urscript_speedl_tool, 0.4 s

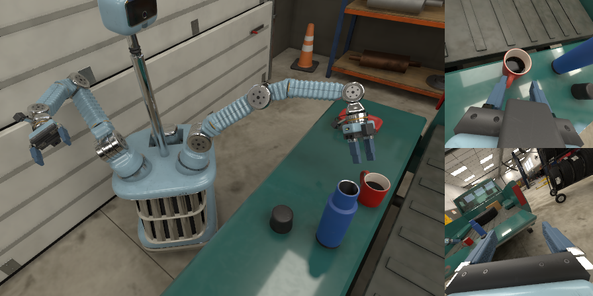R -586 578 640, 57 7 -82, -79 32 -53, 94. L 437 682 647, 12 72 -69, -93 -16 -33, 50. Camera 815, -4 68 73, 100 6 0

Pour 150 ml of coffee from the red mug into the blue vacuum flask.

speedl(in_tool([0.000, 0.000, 0.000, 0.00, 0.00, 0.00]), a=5) # right
rq_move(0) # right
speedl(in_tool([-0.041, -0.029, 0.063, -0.02, -0.15, 0.50]), a=5) # left
rq_move(119) # left
